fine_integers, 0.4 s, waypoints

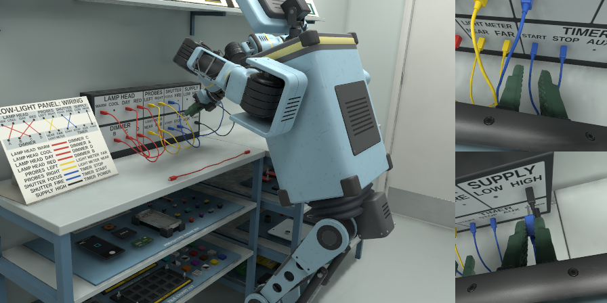R 604 -229 1080, 63 -1 -78, -1 -100 0, 11. L 579 -79 1002, 74 18 -64, 2 -97 -26, 21. Base. Camera -549 1260 1338, 55 -79 -27, -81 -58 5
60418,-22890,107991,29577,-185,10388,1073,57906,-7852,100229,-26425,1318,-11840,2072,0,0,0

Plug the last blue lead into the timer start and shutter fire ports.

60647,-12994,106032,29602,-52,10397,0,50587,3124,101574,-25626,-4052,-11432,2072,-2,-2,0
